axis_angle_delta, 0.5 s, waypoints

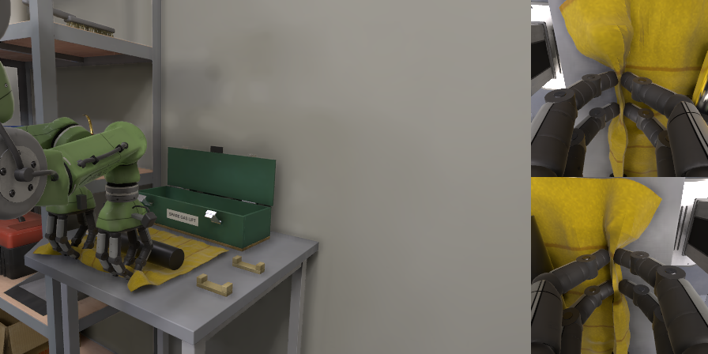R 301 -81 16, 1 0 -100, -100 -2 -1, 1, tips 19 -16 147, 18 1 147, -18 5 148, -18 -11 148. L 298 97 17, 1 0 -100, 100 2 1, 0, tips 18 8 148, 18 -9 148, -18 -6 148, -18 11 148. Base. Camera -120 -673 332, 84 53 -16, 54 -84 5

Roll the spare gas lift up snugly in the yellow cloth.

right position: -4.0 -0.2 0.4; rotation: -0.63 0.76 0.14 0.5; gripper: 0.0; thumb: 0.0 3.1 -1.7; index: 0.0 -3.9 -3.2; middle: 0.0 -4.1 -3.3; ring: 0.0 4.4 -3.1
left position: -3.9 0.0 0.4; rotation: 0.21 0.98 -0.06 0.4; gripper: 0.0; thumb: 0.0 -2.9 -1.8; index: 0.0 3.9 -2.8; middle: 0.0 3.9 -2.8; ring: 0.0 -4.0 -2.7
base: 0.0 0.0 0.0
